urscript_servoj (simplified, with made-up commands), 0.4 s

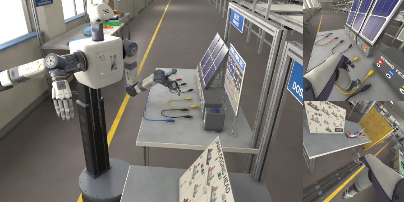R joints 107 104 -83 139 74 -89 57, 363 -422 325, 0 0 -100, 91 -42 0, 96, tips 15 -12 123, 21 106 124, 4 106 125, -13 107 122, -28 104 102. L joints -9 12 5 136 -39 -112 110, 362 423 126, 51 29 -81, 49 -87 0, 26, tips 15 -18 125, 15 -75 125, 6 -44 74, -10 -40 66, -21 -39 60. Torso joints 780. Base. Camera 1272 -896 863, -59 67 -45, 75 66 0
right: servoj([1.8717, 1.8100, -1.4502, 2.4222, 1.2830, -1.5575, 0.9969])
right: rq_move(0)
right: set_thumb([0.015, -0.012, 0.123])
right: set_index([0.021, 0.106, 0.124])
right: set_middle([0.004, 0.106, 0.125])
right: set_ring([-0.013, 0.107, 0.122])
right: set_little([-0.028, 0.104, 0.102])
left: servoj([-0.1618, 0.2107, 0.0805, 2.3811, -0.6853, -1.9491, 1.9160])
left: rq_move(185)
left: set_thumb([0.015, -0.018, 0.125])
left: set_index([0.015, -0.075, 0.125])
left: set_middle([0.006, -0.044, 0.074])
left: set_ring([-0.010, -0.040, 0.066])
left: set_little([-0.021, -0.039, 0.060])
set_torso([0.780])
set_base([0.000, 0.000, 0.0000])

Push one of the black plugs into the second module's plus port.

right: servoj([1.8714, 1.8110, -1.4507, 2.4218, 1.2830, -1.5564, 0.9962])
left: servoj([-0.2095, 0.1587, 0.0726, 2.3351, -0.7611, -1.9036, 2.0303])
left: set_ring([-0.010, -0.041, 0.066])
